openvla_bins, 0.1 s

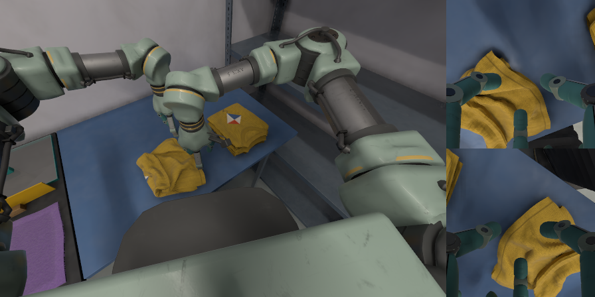R -74 20 524, 0 54 84, -80 51 -32, 52, tips 0 -34 147, 29 17 146, -29 17 146. L -167 -82 599, 5 59 80, 80 -50 32, 51, tips 0 34 147, 29 -17 146, -29 -17 146. Base. Head -12 54. Camera 550, 0 -58 -82

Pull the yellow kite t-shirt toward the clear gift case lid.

131 128 131 126 127 129 93 128 128 128 128 128 128 128 128 128 131 127 130 127 126 129 92 128 128 128 128 128 128 128 128 128 128 128 128 128 128
